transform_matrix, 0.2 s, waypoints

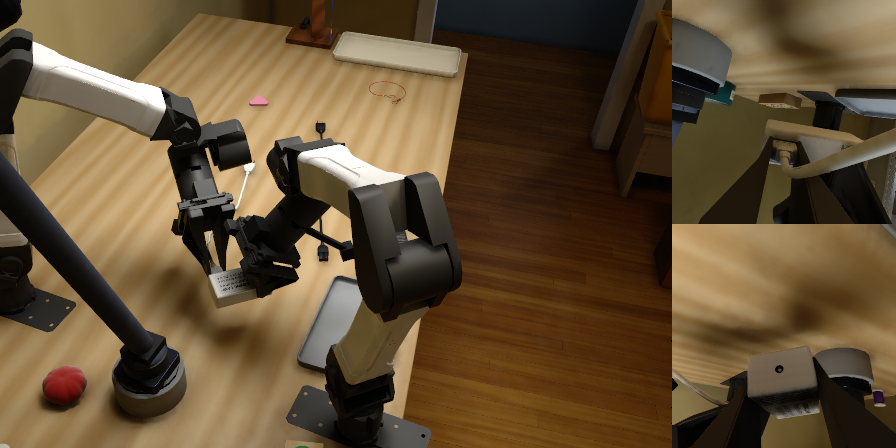R 182 -86 92, -31 52 -79, -69 -70 -19, 45. L 165 -21 102, -62 -62 -48, 72 -69 -5, 19. Camera -470 -425 833, 72 24 -65, 36 -93 5
right matrix: 0.656 -0.687 -0.312 0.182 -0.487 -0.701 0.521 -0.086 -0.576 -0.190 -0.795 0.092; gripper: 0.045
left matrix: 0.303 0.721 -0.623 0.165 0.375 -0.691 -0.618 -0.021 -0.876 -0.047 -0.480 0.102; gripper: 0.019

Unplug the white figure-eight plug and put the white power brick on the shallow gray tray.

right matrix: 0.650 -0.696 -0.307 0.182 -0.500 -0.695 0.517 -0.086 -0.572 -0.182 -0.799 0.094; gripper: 0.035
left matrix: 0.305 0.720 -0.624 0.165 0.372 -0.693 -0.617 -0.021 -0.876 -0.044 -0.480 0.104; gripper: 0.009
